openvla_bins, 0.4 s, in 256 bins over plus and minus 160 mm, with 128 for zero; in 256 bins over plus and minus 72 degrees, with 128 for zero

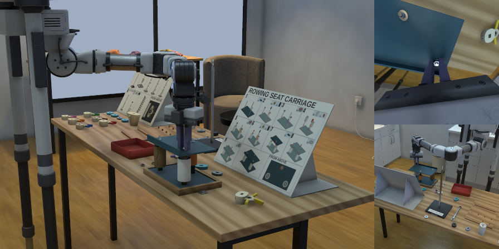R -9 65 1500, 0 97 23, 84 12 -53, 12. Base. Camera 539, 0 -97 -23

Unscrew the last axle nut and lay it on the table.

128 128 128 128 117 125 64 128 128 128
